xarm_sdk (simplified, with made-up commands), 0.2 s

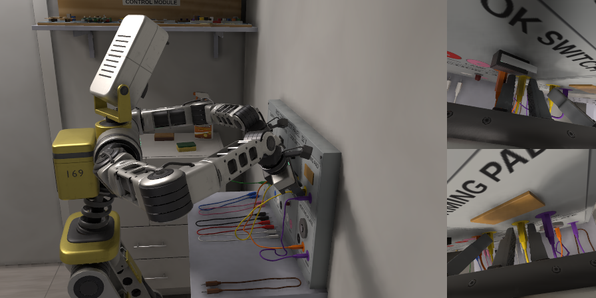R 510 -276 246, 64 26 -72, -11 -90 -42, 20. L 525 -192 249, 54 -43 -73, -13 -89 43, 20. Base. Camera 91 -1164 685, 22 92 -32, 97 -23 1
right.set_servo_cartesian([510.2, -276.2, 245.8, -149.9, -33.3, -24.3])
right.set_gripper_position(157)
left.set_servo_cartesian([524.5, -191.7, 248.6, 149.4, -32.5, 9.6])
left.set_gripper_position(157)
base.move(0.0, 0.0, 0.0)

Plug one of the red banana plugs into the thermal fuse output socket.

right.set_servo_cartesian([503.2, -277.4, 248.8, -149.9, -33.3, -24.4])
right.set_gripper_position(203)
left.set_servo_cartesian([520.4, -188.9, 253.6, 149.5, -32.5, 9.6])
left.set_gripper_position(203)
base.move(0.2, -0.2, 0.0)
